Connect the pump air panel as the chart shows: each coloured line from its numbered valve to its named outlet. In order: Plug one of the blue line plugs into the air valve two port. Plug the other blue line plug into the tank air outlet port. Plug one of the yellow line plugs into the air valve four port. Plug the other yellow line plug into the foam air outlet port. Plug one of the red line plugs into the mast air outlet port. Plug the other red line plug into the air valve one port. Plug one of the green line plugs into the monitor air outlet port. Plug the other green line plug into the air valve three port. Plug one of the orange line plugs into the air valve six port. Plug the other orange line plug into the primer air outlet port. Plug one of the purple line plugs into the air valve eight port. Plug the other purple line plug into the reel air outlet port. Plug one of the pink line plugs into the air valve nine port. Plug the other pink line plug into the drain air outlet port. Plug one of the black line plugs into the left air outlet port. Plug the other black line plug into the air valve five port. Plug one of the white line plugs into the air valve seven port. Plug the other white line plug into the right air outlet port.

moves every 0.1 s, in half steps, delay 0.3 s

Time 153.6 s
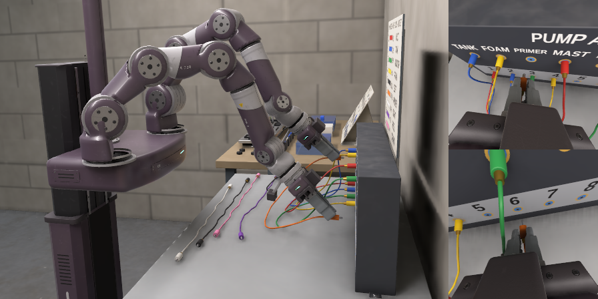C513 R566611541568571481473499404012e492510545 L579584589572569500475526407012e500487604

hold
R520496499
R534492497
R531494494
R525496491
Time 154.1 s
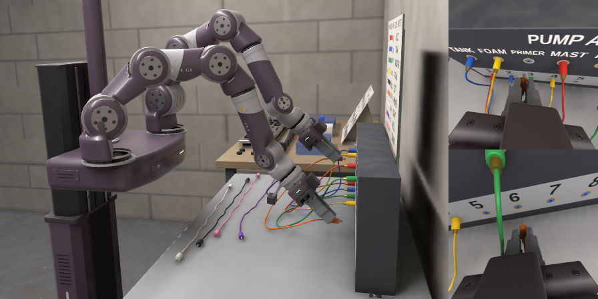C513 R565612541568571481473500404012e492511546 L579585588573569499474526407012e501487604

R521496492
R517498495
R517496495
R519496493
R521498492
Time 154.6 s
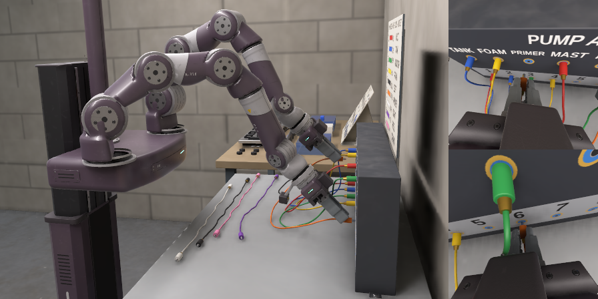C513 R573611539568571481473500404012e495513544 L579585588573569499474526407012e501487604

R519498495
R515496496
hold
R508496498
R500496500
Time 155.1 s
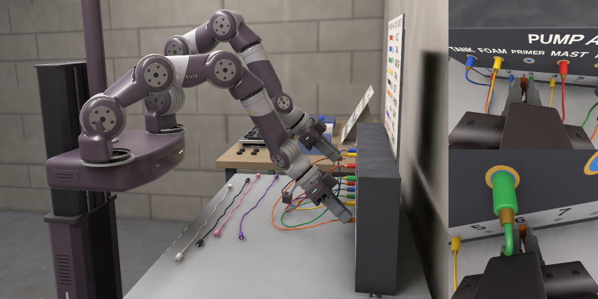C513 R575612539567571481473499404012e496515544 L578584589573569499474526407012e501487604

R498496501
hold
R498496501
hold
hold
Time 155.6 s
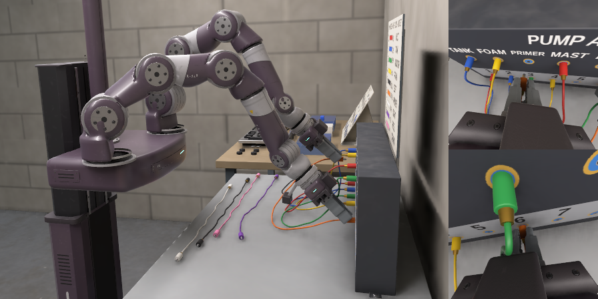C513 R575611539568571481473500404012e496514544 L579585588572569499474526407012e501487604

R498496501500498500517
hold
hold
hold
R494496500
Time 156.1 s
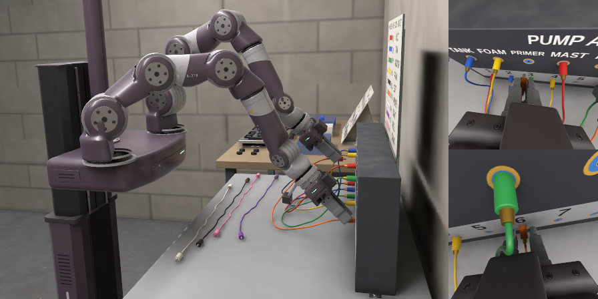C513 R575611539568571481474499403029e496514544 L579585588572569499474526407012e501487604

R469478502
R446458506
R443440503
R451430496
R460426490
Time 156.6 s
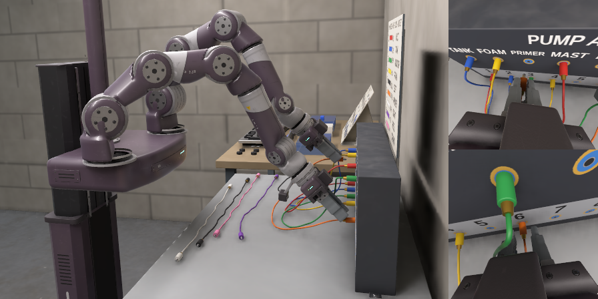C513 R571608539568571481474500403029e494511544 L579585588572569499474526407012e501487604

R466424488
R462426487
R458434488
R471460493
R489486497
